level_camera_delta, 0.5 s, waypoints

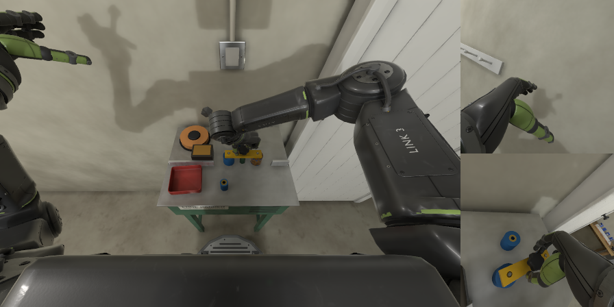R 51 472 361, 1 100 0, 76 0 65, 48, tips 15 15 124, 24 78 125, 6 79 125, -10 41 64, -22 40 58. L -345 120 366, 38 30 88, 77 43 -48, 96, tips 15 12 123, 21 -106 124, 4 -106 125, -13 -107 122, -28 -104 102. Base. Head 0 54. Camera 562, 0 81 58, 100 0 0

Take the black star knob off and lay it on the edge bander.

R501500503501627500501t500500500i500500500m500500500r500499502l501499502 L500500500500500500500
